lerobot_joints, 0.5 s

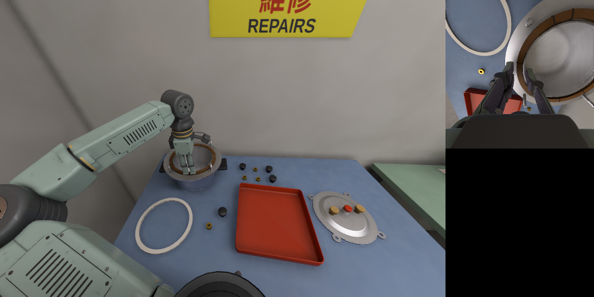R joints -71 104 74 110 71 100 46, 652 103 160, 0 0 -100, 100 2 0, 23. Torso joints 618. Base. Camera 242 -4 561, 79 -4 -61, -5 -100 0
{"j1.pos": -71.0, "j2.pos": 103.5, "j3.pos": 73.5, "j4.pos": 110.1, "j5.pos": 71.2, "j6.pos": 100.3, "j7.pos": 46.3, "grip.pos": 19, "t1.pos": 618.5, "forward.pos": 0.0, "left.pos": 0.0, "turn_left.pos": 0.0}

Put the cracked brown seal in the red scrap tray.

{"j1.pos": -71.3, "j2.pos": 102.2, "j3.pos": 75.2, "j4.pos": 111.4, "j5.pos": 72.9, "j6.pos": 99.0, "j7.pos": 46.1, "grip.pos": 19, "t1.pos": 618.5, "forward.pos": -0.1, "left.pos": 0.0, "turn_left.pos": 0.0}
